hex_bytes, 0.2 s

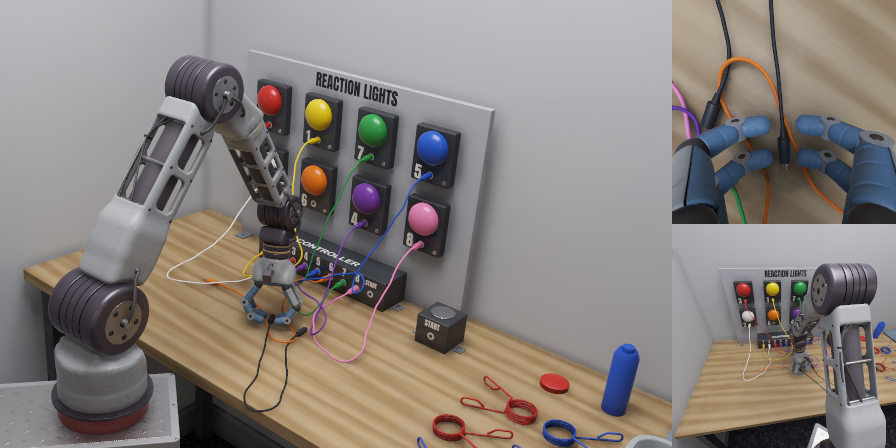R -78 888 1520, -2 97 -23, -99 0 12, 22, tips 19 -19 131, 18 19 131, -18 20 130, -18 -19 131. Base. Camera 893, 3 39 92, 100 -8 0

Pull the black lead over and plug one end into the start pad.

8257FB80D807752804D24800800800800800800800800800800800800800800800
